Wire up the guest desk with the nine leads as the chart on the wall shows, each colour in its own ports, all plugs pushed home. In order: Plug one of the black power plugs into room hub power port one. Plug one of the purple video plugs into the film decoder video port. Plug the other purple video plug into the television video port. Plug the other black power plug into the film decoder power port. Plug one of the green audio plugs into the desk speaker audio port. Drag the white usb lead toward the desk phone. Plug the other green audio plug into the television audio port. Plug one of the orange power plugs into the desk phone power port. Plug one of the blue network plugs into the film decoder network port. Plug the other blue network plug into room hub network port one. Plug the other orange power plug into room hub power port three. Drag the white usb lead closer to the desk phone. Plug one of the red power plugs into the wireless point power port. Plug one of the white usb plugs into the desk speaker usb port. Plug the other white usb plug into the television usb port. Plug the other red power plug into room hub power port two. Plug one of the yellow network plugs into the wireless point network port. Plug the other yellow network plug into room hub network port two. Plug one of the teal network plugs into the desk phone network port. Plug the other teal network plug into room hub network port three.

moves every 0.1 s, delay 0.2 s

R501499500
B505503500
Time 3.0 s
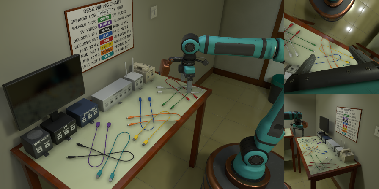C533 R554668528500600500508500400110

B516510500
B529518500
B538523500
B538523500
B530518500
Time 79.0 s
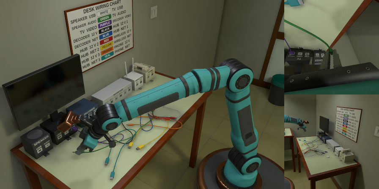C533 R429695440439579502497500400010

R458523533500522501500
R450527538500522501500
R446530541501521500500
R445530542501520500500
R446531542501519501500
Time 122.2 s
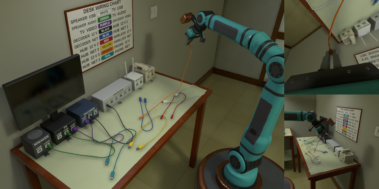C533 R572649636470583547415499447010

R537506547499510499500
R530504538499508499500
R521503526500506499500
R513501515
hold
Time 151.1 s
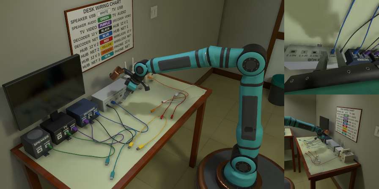C533 R473706564452587507485500401027

R546500494500475496500
R546501494500475496500
R545502494500474496500
R544503494501475496500
R543505494501475496500
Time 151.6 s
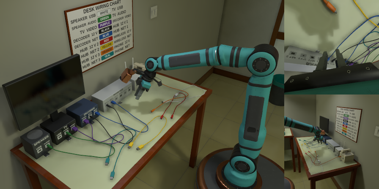C533 R491706561457590492519500402027

R540506495501475496500
R537508495501475496500
R534510496502475496500
R528512496502477496500
R522513497502479496500
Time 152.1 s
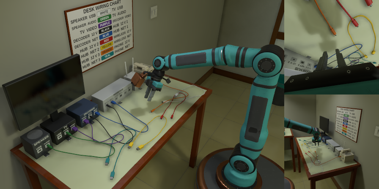C533 R507709559466592480552500415027

R515513498502483497500
R509511499501487498500
R505507499501492499500
hold
hold
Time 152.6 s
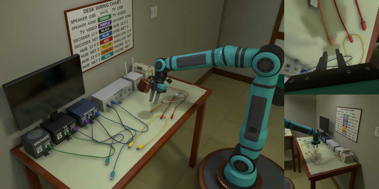C533 R514714558476594475572500431027

hold
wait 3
R501502499498499502495
R500507499495499504500
R500515499492498507500
R500521499490498509500
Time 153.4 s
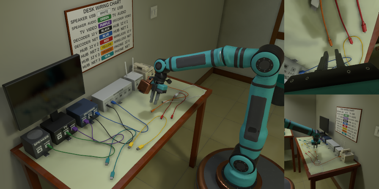C533 R514715558476593473574500433022

R500525499490497509500
R500526500491498508500
R500523499
R501518499497499503500
R501511499
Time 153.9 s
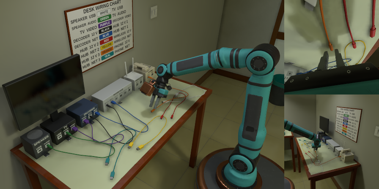C533 R514724558467586461576500435022

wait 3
R501499499
hold
hold
R501498499500500501478
hold
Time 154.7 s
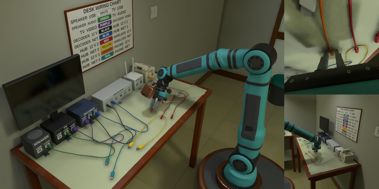C533 R514728558466585459576500436022

hold
R501499500500500500500
R500494500500502500500
R500485500500506500500
R499474501500511500500
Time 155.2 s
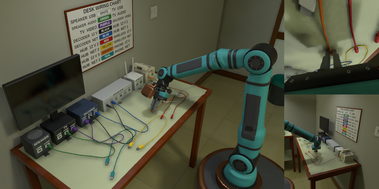C533 R514728558466585459576500436010

R497467503500515500500
R494466506500519500500
R491468509500522500500
R489473511500525500500
R487477513500526501500
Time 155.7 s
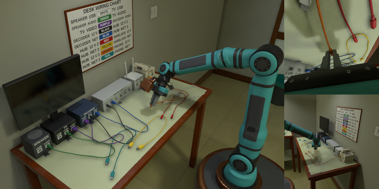C533 R512718560459585466564499423010

R486482514501526501500
R485487515501526501500
R484491516501526500500
R484494517501526501500
R483496518501526501500
